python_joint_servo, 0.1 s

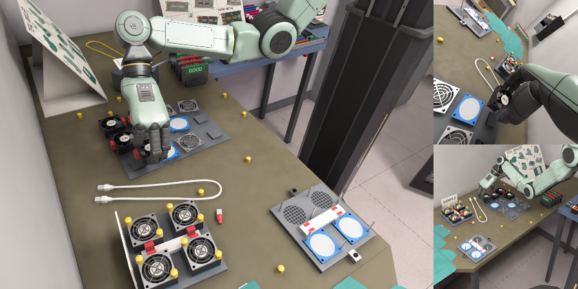R joints 21 32 70 39 -97 -96, 676 -90 90, 17 -3 -98, 19 98 0, 55, tips 19 18 149, 31 92 150, 8 93 150, -13 52 68. Torso joints 745. Base. Camera 889 398 594, -48 -55 -69, -79 61 5
arm.servo_j([0.359, 0.558, 1.220, 0.675, -1.697, -1.680])
arm.gripper.move(0.055)
arm.move_thumb(0.019, 0.018, 0.149)
arm.move_index(0.031, 0.092, 0.150)
arm.move_middle(0.008, 0.093, 0.150)
arm.move_ring(-0.013, 0.052, 0.068)
torso.move(0.745)
base.move(0.000, 0.000, 0.000)

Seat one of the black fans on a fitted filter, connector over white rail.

arm.servo_j([0.319, 0.439, 1.430, 0.655, -1.672, -1.502])
arm.gripper.move(0.040)
arm.move_thumb(0.020, 0.031, 0.148)
arm.move_index(0.031, 0.086, 0.149)
arm.move_middle(0.008, 0.087, 0.149)
arm.move_ring(-0.013, 0.051, 0.068)
